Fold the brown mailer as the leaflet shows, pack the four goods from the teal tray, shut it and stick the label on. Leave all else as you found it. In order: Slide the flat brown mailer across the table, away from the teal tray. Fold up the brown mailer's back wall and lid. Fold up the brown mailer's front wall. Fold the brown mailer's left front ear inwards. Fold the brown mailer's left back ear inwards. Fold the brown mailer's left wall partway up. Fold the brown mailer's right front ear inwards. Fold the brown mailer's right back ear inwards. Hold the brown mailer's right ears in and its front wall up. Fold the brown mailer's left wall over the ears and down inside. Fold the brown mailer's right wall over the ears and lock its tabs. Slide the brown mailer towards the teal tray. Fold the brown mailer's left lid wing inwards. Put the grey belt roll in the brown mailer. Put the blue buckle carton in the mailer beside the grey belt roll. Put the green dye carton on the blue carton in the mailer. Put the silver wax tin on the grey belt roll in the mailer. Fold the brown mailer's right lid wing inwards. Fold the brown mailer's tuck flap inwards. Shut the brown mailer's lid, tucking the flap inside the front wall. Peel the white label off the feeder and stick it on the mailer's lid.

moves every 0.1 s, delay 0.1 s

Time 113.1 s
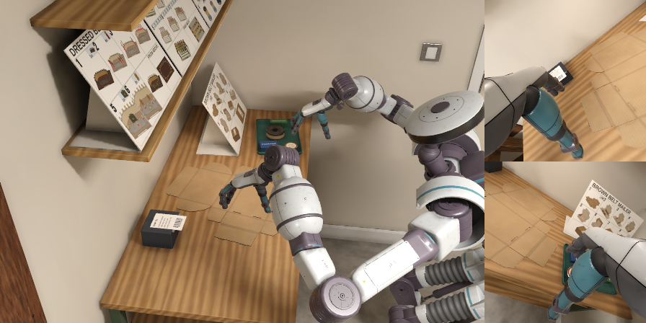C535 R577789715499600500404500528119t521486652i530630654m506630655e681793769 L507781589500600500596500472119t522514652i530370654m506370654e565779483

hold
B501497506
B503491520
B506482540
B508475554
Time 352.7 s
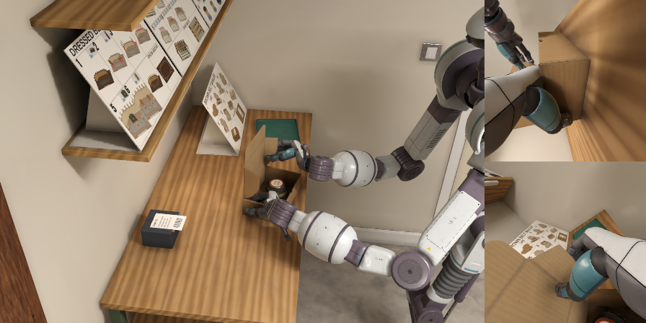C535 R533792684410531532534500594044t522526653i531591654m506591654e671809686 L511818630425551542454504412003t521458653i531435654m506435655e630790522

R502502476500493500500i500496500
R497501478500486500500i499498500 Lt504471489i498515493
R491500480500483500500m500498500e507498519
R484500484500483500500e501496522
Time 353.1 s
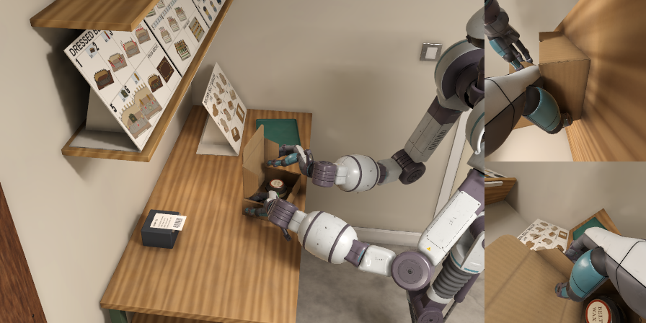C535 R534792675409531526528500596044t522526653i530590655m506590655e672810683 L512818630425551542454504411003t521458653i530435654m506434655e630790522

R479501487500485500500m501500500e495495518
R475502491500488500500m500501500e490495513
R472501496500491500500e486493510
R476501500500494499500e487494508
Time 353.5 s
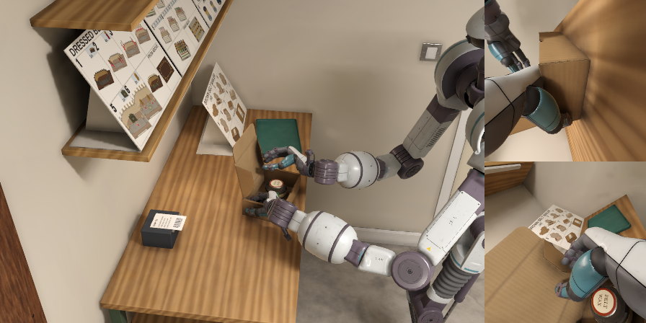C535 R527792669405530508508500600043t522526653i529589655m506590655e671808690 L511818630425552541454504411003t521458653i529435654m506435655e630790522

R486500501
hold
R499502500500499500500i500501500
Ri501502500
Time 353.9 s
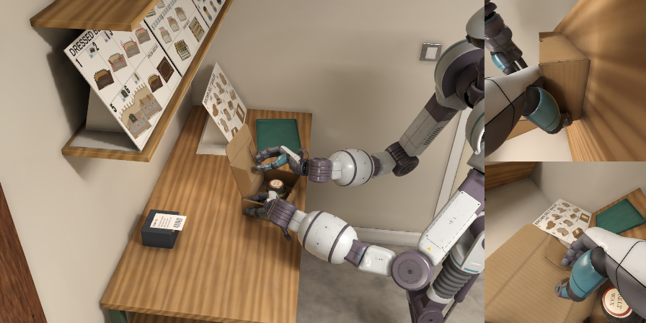C535 R521792668405531503503500600042t522526653i529587654m506590654e667807692 L511818630425552541454504411003t521458653i529435654m506435655e630790522

hold
R498501501i500503500
Ri500503500e493494513
Ri500503500e486488527 Lm501512493
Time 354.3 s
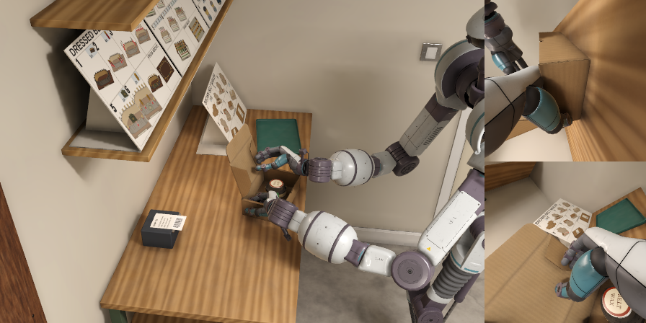C535 R521792668405531502502500600042t522526653i530588654m506590654e667807692 L511818630425552541454504411003t521458653i529435654m506435655e630790522

Ri500503500e481483534
Ri500503501e480481534
Re479479533
Re478477531
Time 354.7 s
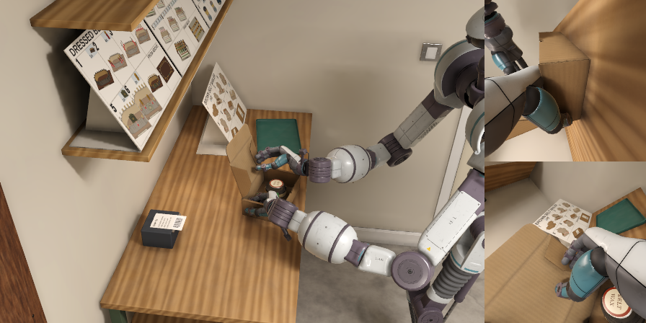C535 R521792668405530503503500600043t522526653i530590654m506590654e661801704 L511818630425552541454504411003t521458653i529435654m507435655e630790522

Re478476529
Re478476527
Re478476525
R507501503500501499500t500503500i500497500m500497500
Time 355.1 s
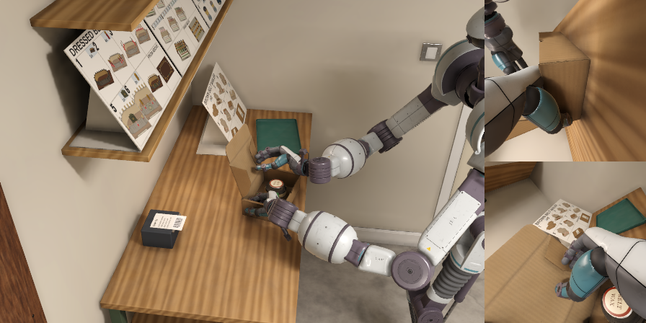C535 R521792668405530503503500600044t522526653i530590655m506590654e653792715 L511818630425551541454504411003t521458653i529435654m507435655e630790522

R526501507499503499500t500505500i500495500m500495500e511497514
R543501511i500495500m500495500e527502519 Lt505471489i500514494m500513493
R548500517500498500500i500498500m500499500e536496532
R546501518500493500500t501511498i500493499m500497499e540489542
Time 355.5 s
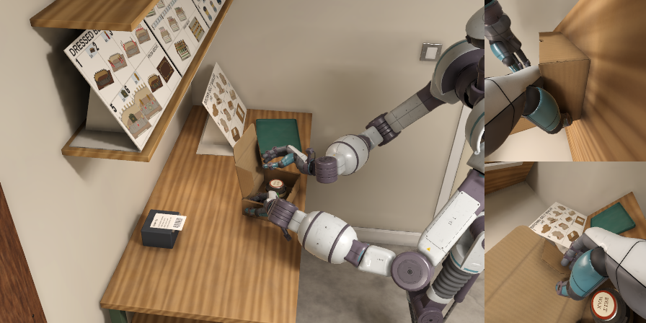C535 R530792670405531505505500600035t522530653i530586655m506586654e655789722 L511818630425552541454504411003t521458653i529435654m507435655e630790522

R542500515501487500500t501520495i500487497m500494498e541480548
R536499510502484499500t499499500i499500500m500499500e538473549
R527496508504483499500t499492502i500505501e531467547
R517493508505483499500e522463544
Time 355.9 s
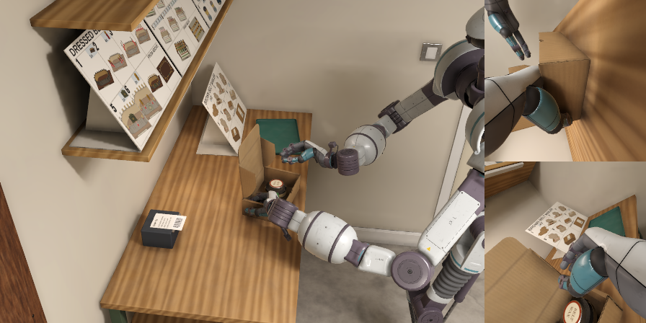C535 R548792676405531491490499600015t522543650i530577653m506582653e671782740 L511818630425552541454504411003t521458653i529435654m506435655e630790522

R507492510507482498500
R501491512509482498500
R499489514510483498500
R499489514510483498500
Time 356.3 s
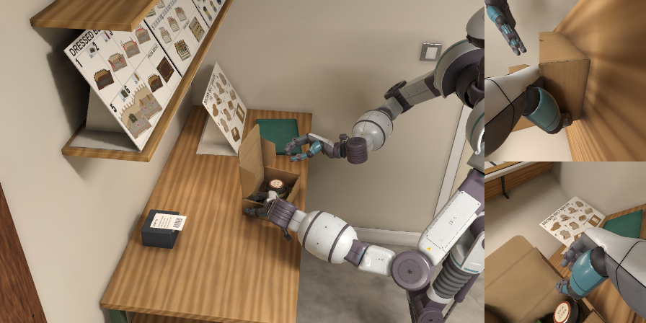C535 R553788678410535472467489594031t521532653i530584655m506584654e679767756 L511818630425552541454504411003t521458653i529435654m506435655e630790522

R498489514510483498500
R498489514510483498500
R498489514510483498500
R498489513510483498500e509452523
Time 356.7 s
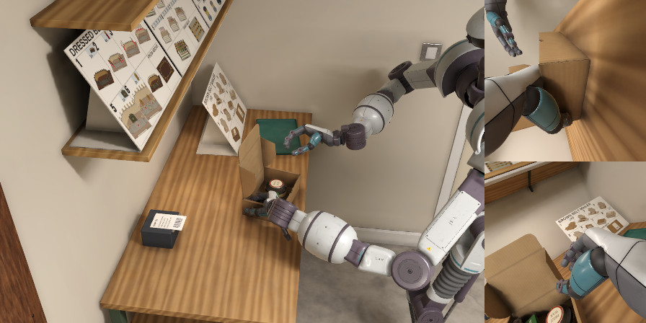C535 R553784683419542458446478581031t521532653i530584655m506584654e683750768 L511818630425552541454504411003t521458653i529435654m506435655e630790522

R498488513510483498500
R497488514510483498500
R498489514510483498500
R498489514510483498500
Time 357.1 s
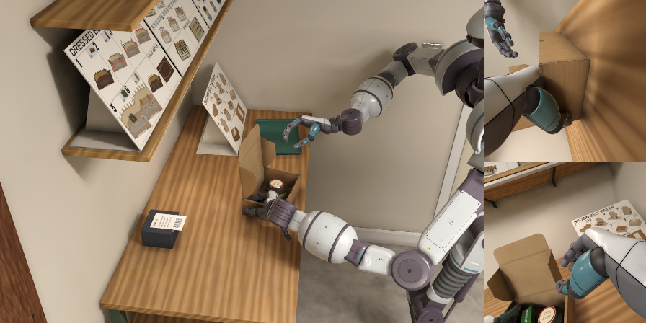C535 R553780687432551448429469563031t521532653i530584655m506584654e687732776 L511818630425552541454504411003t521458653i529435654m506435655e630790522

R497488513510483498500
R497488513510483498500
R497488513510483498500
R497489512509484498500
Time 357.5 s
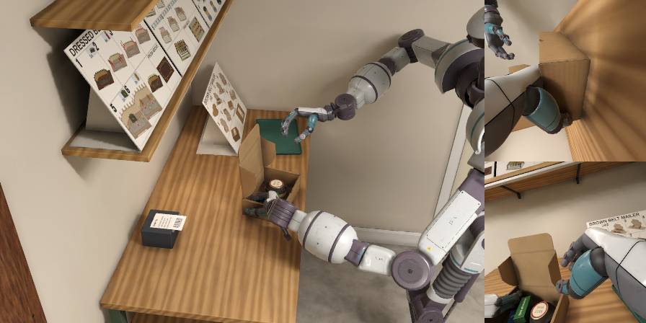C535 R554775692446560441416464540031t521532653i530584655m506584654e690719780 L511818630425552541454504411003t521458653i529435654m506435655e630790522

R497490511508486498500
R497491509507488498500
R497493507506491498500
R498496504504494499500 Li500513495
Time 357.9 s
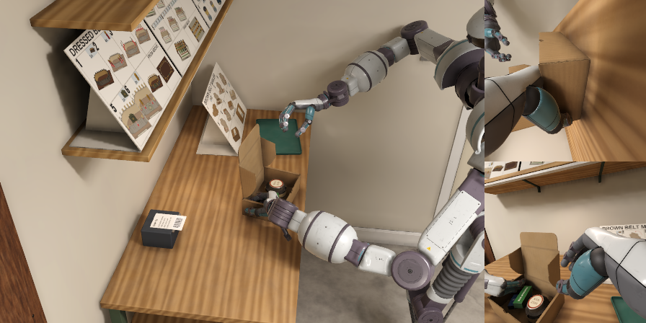C535 R554771696460569440409462518031t521532653i530584655m506584654e691711781 L511818630425552541454504411003t521458653i529435654m506435655e630790522

R499498503502496499500
R499500502501497499500
R498499502501497500500
R499499502502498500500
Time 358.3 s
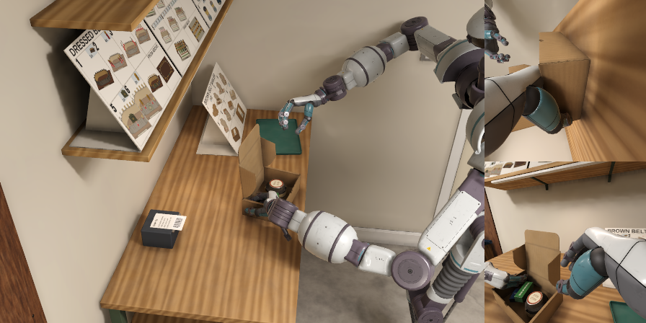C535 R554770697465572440408463510031t521532653i530584655m506584654e691707782 L511818630425552541454504411003t521458653i529434654m506435655e630790522

R499498502502498500500
R499498501501498500500
R499500500501497499500
R499501500501497499500
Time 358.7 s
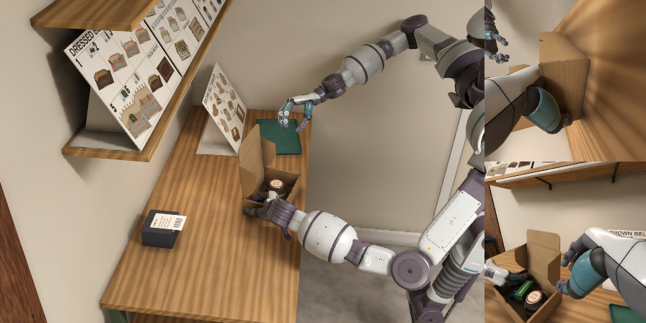C535 R554769698466573440408462506031t521532653i530584655m506584654e690705782 L511818630425552541454504411003t521458653i529434654m506435655e630790522

R498499500502497499500
R499500501502497499500
R498498502
R499498504501498500500
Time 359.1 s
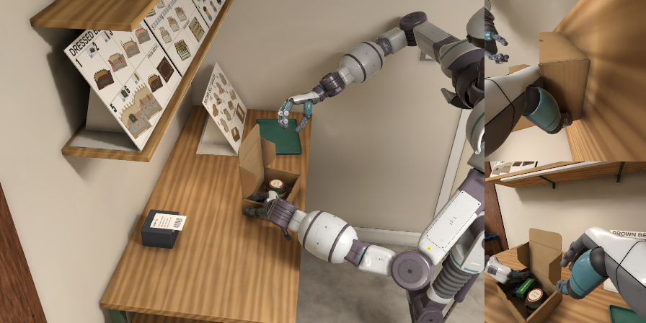C535 R554769698469574441407463502031t521532653i530584655m506584654e688702782 L511818630425552541454504411003t521458653i529434654m506435655e630790522

R499499501501497500500
R498499498501497500500
R497500497502497499500
R498501500502497499500
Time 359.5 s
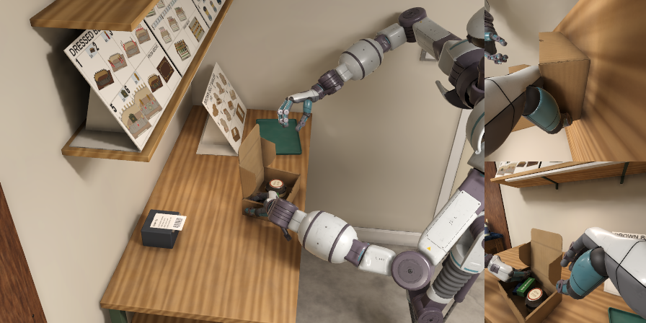C535 R554768698471575441407463498031t521532653i530584655m506584654e686697782 L511818630425552541454504411003t521458653i529434654m506435655e630790522

R498498503502497499500
R499499506502498499500
R499498505
hold
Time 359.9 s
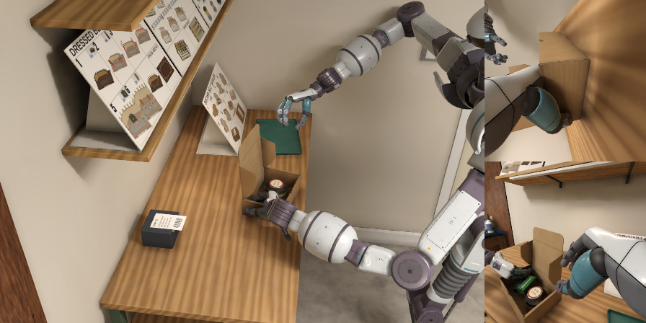C535 R554767700474577442407464494031t521532653i530584655m506584654e684690781 L511818630425552541454504411003t521458653i529434654m506435655e630790522

R499501500501500500500
hold
R498501500
hold
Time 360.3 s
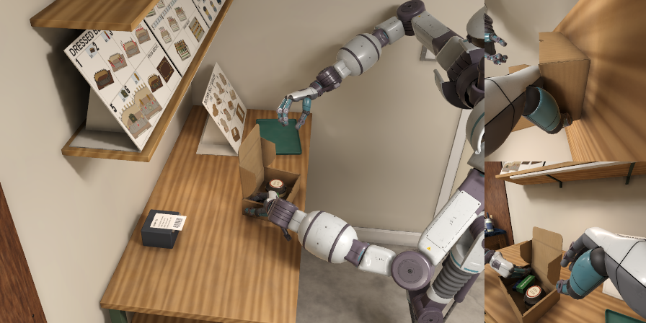C535 R554767700474577442407464494031t521532653i530584655m506584654e684690781 L511818630425552541454504411003t521458653i529434654m506435655e630790522

hold
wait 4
R499501501
hold
hold
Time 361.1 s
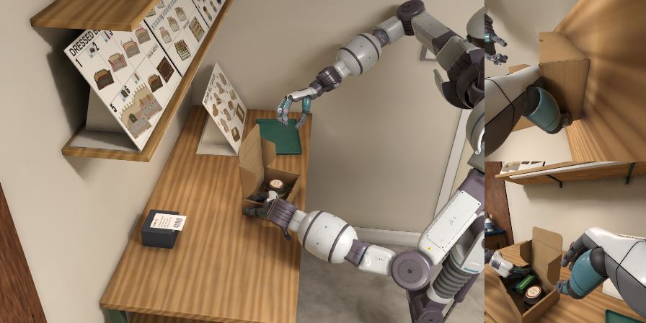C535 R554767700474577442407464494031t521532653i530584655m506584654e683690781 L511818630425552541454504411003t521458653i529434654m506435655e630790522

hold
R489493492505505496500
R481486485509509492500e477482495
R476480480512512490500e471482493
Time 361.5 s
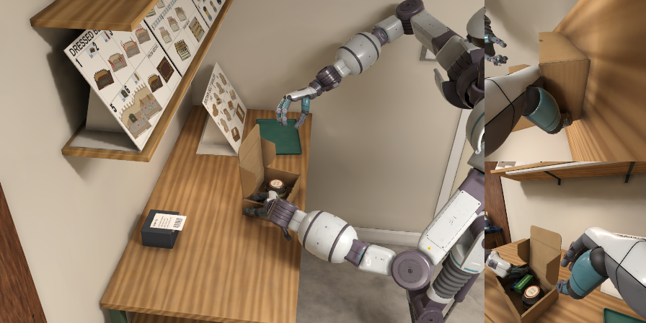C535 R551765699474580446406467496031t521532653i530584655m506584654e682689781 L511818630425552541454503411003t521458653i529435654m506435655e630790522

R478484480513512489500e467486491
R477480480513513490500e463487489 Lt504471489i500517492m501511495
R478482481512513490500e458488486
R477482480512513490500e454489483
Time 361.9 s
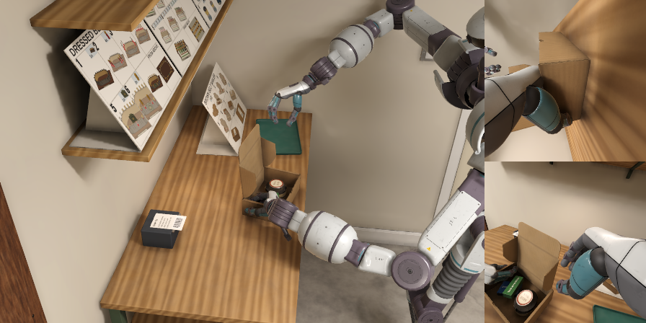C535 R543759692479591464402481509031t521532653i530584655m506584654e669682778 L511818630425552541454504411003t521458653i529435654m506434655e630790522

R476483480513512490500e450488479
R475482480513512490500
R475482480513512491500
R475482479512512491500
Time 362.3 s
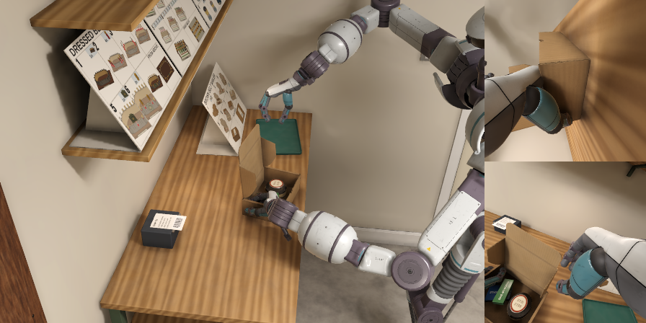C535 R534752685488598483403493523031t521532653i530584655m506584654e649677770 L511818630425552541454504411003t521458653i529435654m507435655e630790522

R475484478512512491500
R475488473510510492500
R475493466508507494500e453478454
R474499459e457485455
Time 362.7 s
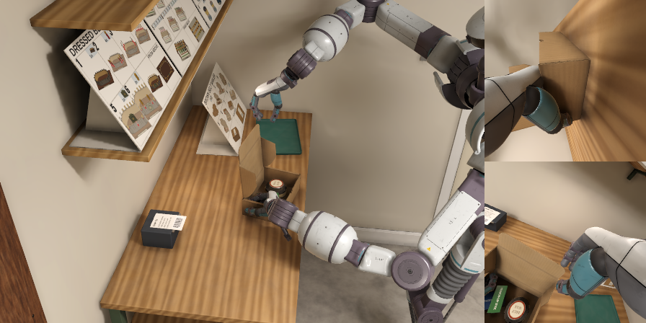C535 R526746676499600497407500537031t521532653i530584655m506584654e629666754 L511818630425551541454504411003t521458653i529435654m507435655e630790522

R476502457502502499500e463492459
R484504471
R493502489
hold
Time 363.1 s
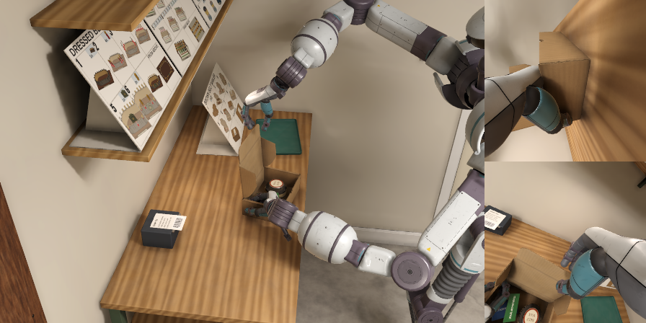C535 R518747662501600500408501539031t521532653i530584655m506584654e614662738 L511818630425552541454504411003t521458653i529435654m507434655e630790522

hold
hold
R502508498501500503500
R505515497502500505500
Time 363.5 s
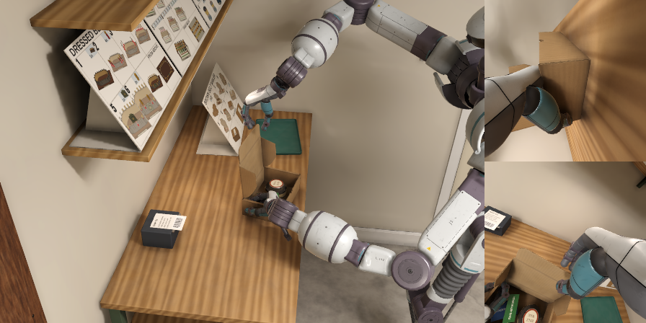C535 R518747662500600500408500539031t521532653i530584655m506584654e614662738 L511818630425552541454504411003t521458653i529435654m507435655e630790522

R505519498
R501517500501500502500
R499517501e497505498
R499517500
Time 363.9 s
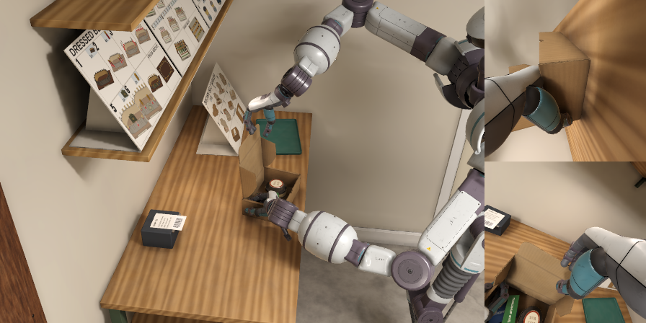C535 R520753662495600502408495539031t521532653i530584655m506584654e613665739 L511818630425552541454504411003t521458653i529435654m507435655e630790522

R498516500
R499517500
R499517500 Li500516493m500511494
Rm501495500
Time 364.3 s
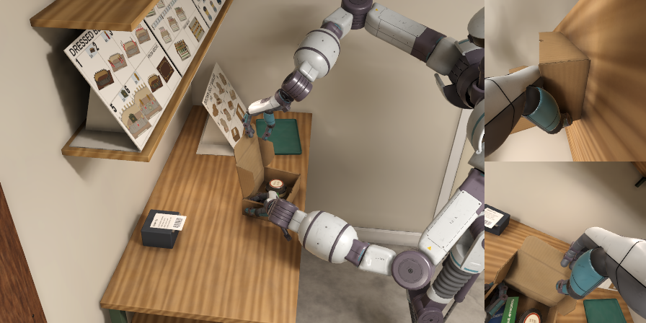C535 R519757662493600503408492539034t521532653i530584655m505589655e612666738 L511818630425551541454504411003t521458653i529435654m507435655e630790522

R498507501m500496500
Rm500498500
hold
hold
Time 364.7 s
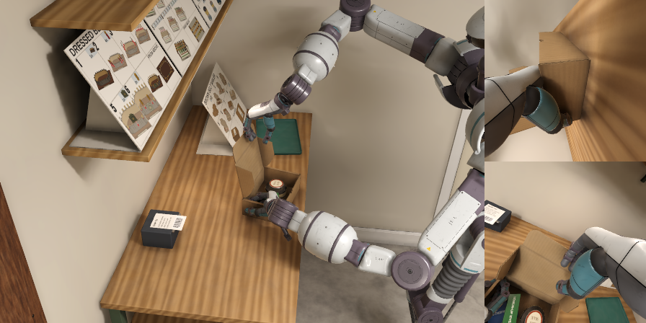C535 R519760662495600502408494539031t521532653i530584655m506582654e611668738 L511818630425552541454504411003t521458653i529435654m506435655e630790522

Rt500501500m500499500
Rt500505500i500496500m500496500
Rt500506500i500495500m500495500
Rt500505500i500495500m500495500
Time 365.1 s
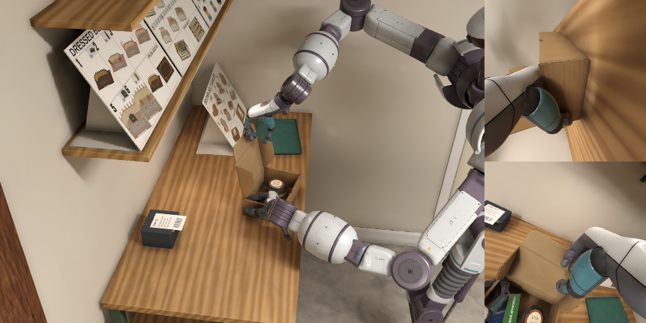C535 R519760662495600502408495539026t521534653i530582655m506580654e611668738 L511818630425552541454504411003t521458653i529435654m506435655e630790522

Rt500505500i500495500m500495500
Rt500505500i500495500m500495500
Rt500505500i500495500m500495500
Rt500505500i500495500m500495500
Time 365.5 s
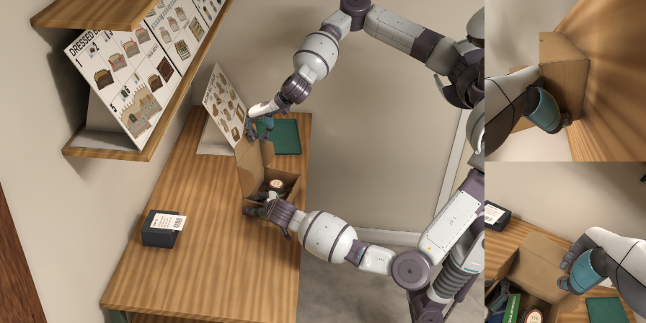C535 R519760662495600502408495539013t522541653i530576655m506573654e611668738 L511818630425552541454504411003t521458653i529435654m506435655e630790522

Rt500505500i500495500m500495500
Rt500505500i500495500m500495500
Rt500505500i500494500m500495500
Rt500505500i500494500
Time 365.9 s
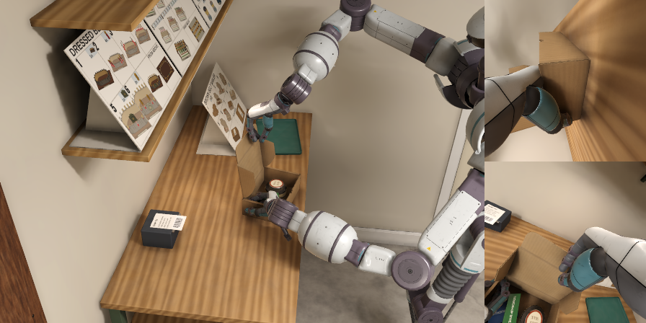C535 R519760662495600502408495539001t522547654i530570655m506567654e611668738 L511818630425552541454504411003t521458653i529435654m506435655e630790522

Rt500504499i500497499m500499500
Rt501512496i499492497m500496498
Rt502521492i499486494m500493497
Ri499487495
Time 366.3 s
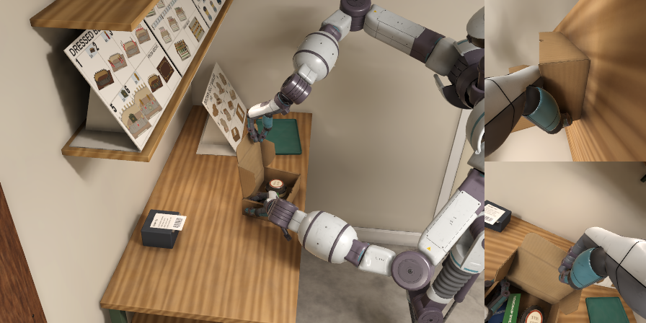C535 R519760662495600502408495539000t521552653i530566654m506563653e611668738 L511818630425552541454504411003t521458653i529435654m506435655e630790522

Rt501511496i500492497m500498499
Rt501502499i500497499m500501501
R499501500501500502500t500500499i501499500m500502501
R502501499504500508500
R504502498506500514500t500501499e498500499
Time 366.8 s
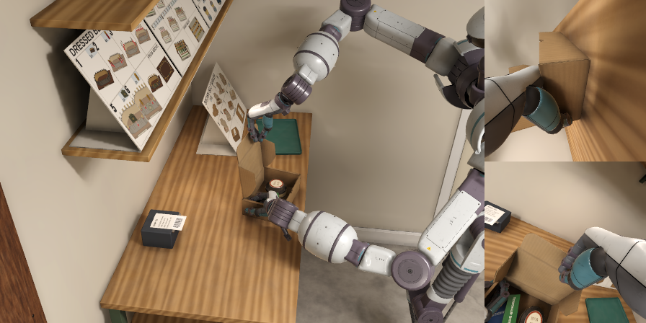C535 R519760662493600503408492539000t521551652i530566655m505562654e611668738 L511818630425552541454504411003t521458653i529435654m506435655e630790522

R506503497508499518500e496502497
R505503497508499519500e494506495
R505503497508500518500e493511495
R504503498508500518500e492521497
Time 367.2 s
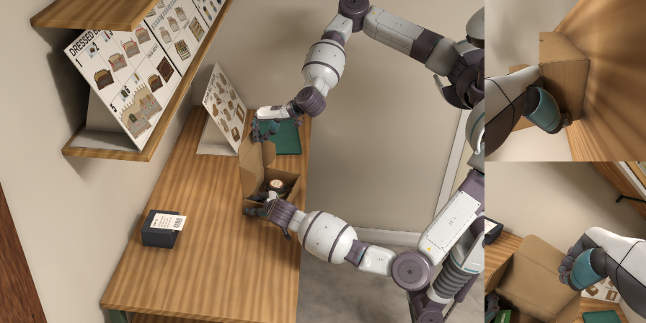C535 R521760661469594513413467537000t521551652i531566655m505563654e610669737 L511818630425552541454504411003t521458653i529435654m506435655e630790522

R503505498508500518500i499498499e492528498
R502506498508500519500t501503500e490526494
R501505498508500519500e489522490
R500507498508500519500e489528491
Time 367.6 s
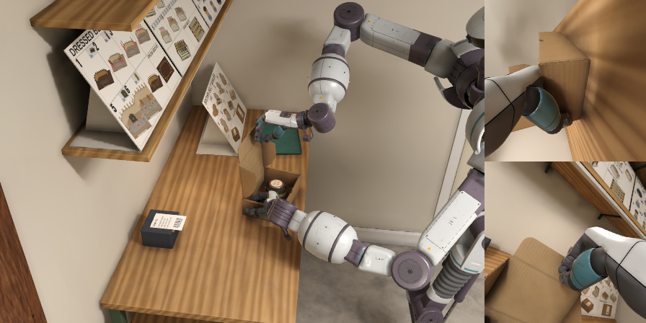C535 R521760661447582523425442532000t521551652i530566655m505563654e607678736 L511818630425552541454504411003t521458653i529435654m506435655e630790522

R498508500508500519500e491536494
R497511501508500519500e493541496
R495512502508500518500e495542495
R493514502507500517500e496542495
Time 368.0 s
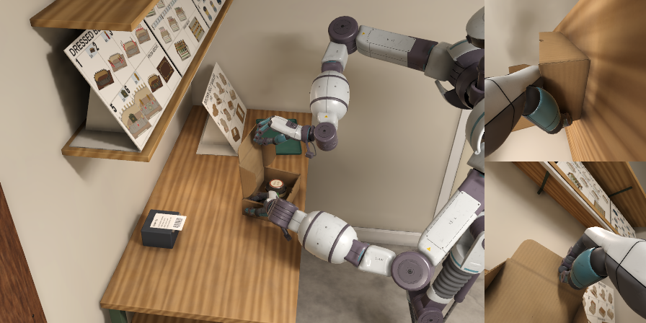C535 R520762662429563531442422525000t521551653i530566655m505563654e604690733 L511818630425552541454504411003t521458653i529435654m506435655e630790522

R490517503506500516500e498541495
R489520504506499514500e500541496
R488520505505499512500e503539497
R488521506505500510500e505538497
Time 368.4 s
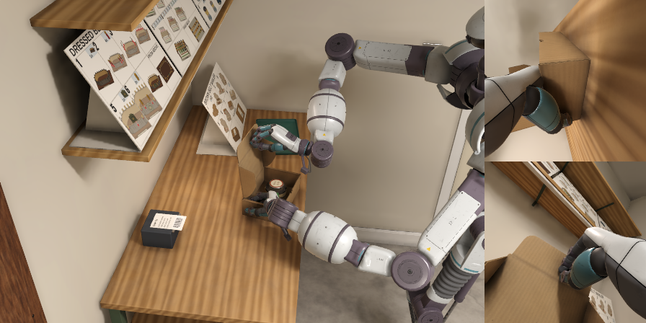C535 R515769663417543535460410517000t521551653i530566655m505563654e603710731 L511818630425552541454504411003t521458653i529435654m506435655e630790522

R488521506504500511500e505538495
R489520504504500510500e504534495
R494515502503499506500e503522496
hold
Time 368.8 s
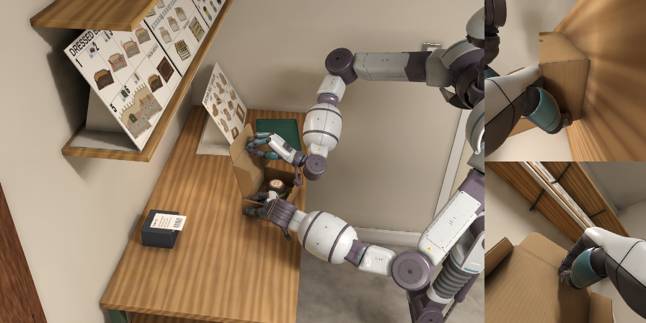C535 R512775665413531538471405512000t521551653i530567655m505563654e605721730 L511818630425552541454504411003t521458653i529435654m506435655e630790522

Rt501503499i500494498m500499500
R499503500500500500500t500502499i500496499
Rt501502500
R499502500
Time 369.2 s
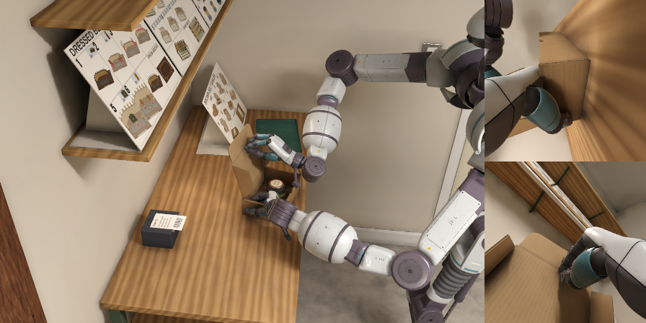C535 R512775665412529538473404511000t521552652i530568655m505563654e605723729 L511818630425552541454504411003t521458653i529435654m506435655e630790522

R507496497498500495500t501499500i500499499m500503500e507502511
R517488494495500488500t500489500i500509500m500513501e514500521
R521482493493500484500t500480501i500513500m500520501
R518478495493501483500t500480500i500512499m501515499
